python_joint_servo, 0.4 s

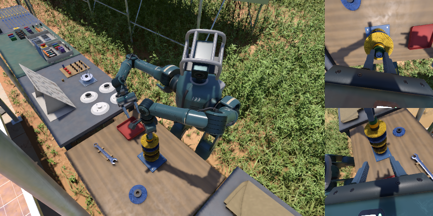R joints 113 81 -102 123 -48 58 -46, 374 -189 1025, 13 75 -65, 99 -17 0, 59. L joints 128 12 -109 93 -53 80 51, 409 -5 1038, 0 -2 -100, -35 -94 2, 24. Torso joints 324. Base. Camera 748 479 1836, -47 -52 -72, -73 69 -2
right.servo_j([1.972, 1.414, -1.787, 2.154, -0.840, 1.016, -0.794])
right.gripper.move(0.059)
left.servo_j([2.230, 0.213, -1.900, 1.617, -0.922, 1.391, 0.884])
left.gripper.move(0.024)
torso.move(0.324)
base.move(0.000, 0.000, 0.000)

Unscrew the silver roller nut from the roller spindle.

left.servo_j([2.115, 0.241, -1.760, 1.614, -1.038, 1.495, 0.069])
